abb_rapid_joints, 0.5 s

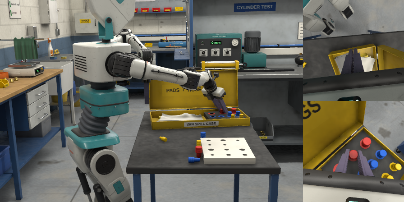R joints 74 18 -82 61 -126 56 39, 719 -104 49, 57 11 -82, 18 -98 0, 27. L joints 109 21 -106 123 101 -73 69, 309 45 125, 0 0 -100, 49 87 0, 3. Torso joints 370. Base. Camera -621 -1687 576, 47 85 -22, 87 -49 -3
T_ROB_R: MoveAbsJ [74.0,17.9,-82.5,60.7,-126.0,55.8,39.3], vmax, fine, tool0;
T_ROB_R: g_MoveTo 27.2;
T_ROB_L: MoveAbsJ [109.0,21.1,-105.5,123.3,100.7,-73.3,68.6], vmax, fine, tool0;
T_ROB_L: g_MoveTo 2.7;
Set_torso [369.9];
Set_base [0.0,0.0,0.0];

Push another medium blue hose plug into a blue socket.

T_ROB_R: MoveAbsJ [74.5,18.4,-82.3,61.6,-125.8,56.6,39.4], vmax, fine, tool0;
T_ROB_R: g_MoveTo 42.2;
T_ROB_L: g_MoveTo 6.3;
Set_base [-0.1,0.1,0.0];
